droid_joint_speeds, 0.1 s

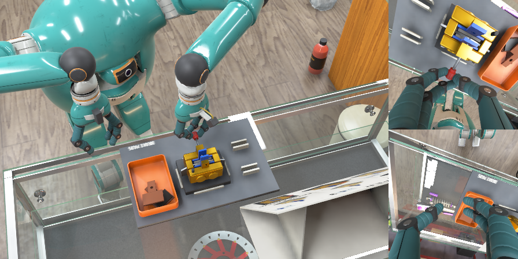R joints 154 76 -99 116 -60 89 153, 414 -172 148, 12 -4 -99, -7 100 -5, 36, tips 0 -27 146, 12 26 147, -12 26 146. L joints 140 50 -93 92 -59 87 -15, 478 47 93, -1 0 -100, 12 -99 0, 0, tips 0 7 144, 12 -17 147, -12 1 143. Torso joints 408. Camera 1065 -326 1054, -50 32 -81, 55 83 -1

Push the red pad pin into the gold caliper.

[0.00, 0.00, 0.00, 0.00, 0.00, 0.00, 0.01, 0.71, 0.000, 0.000, 0.000, 0.000, 0.000, 0.000, 0.000, 0.000, 0.000, -0.02, -0.03, 0.00, -0.09, -0.01, 0.02, -0.05, 1.00, 0.000, 0.000, 0.000, 0.000, 0.000, 0.000, 0.000, 0.000, 0.000, 0.000]
